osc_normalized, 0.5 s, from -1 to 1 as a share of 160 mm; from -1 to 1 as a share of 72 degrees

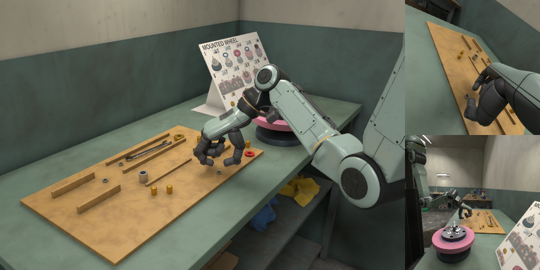R 548 48 29, 2 2 -100, 56 83 3, 11, tips 22 35 129, 23 78 130, 8 52 89, -13 48 79. Base. Camera -116 556 493, 75 -52 -41, -57 -83 0

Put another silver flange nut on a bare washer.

[-0.020, 0.013, -0.111, -0.001, 0.007, 0.005, 0.80, 0.000, 0.000, 0.000, 0.000, 0.000, 0.000, 0.000, 0.000, 0.000, 0.000, 0.000, 0.000, 0.000, 0.000, 0.000]
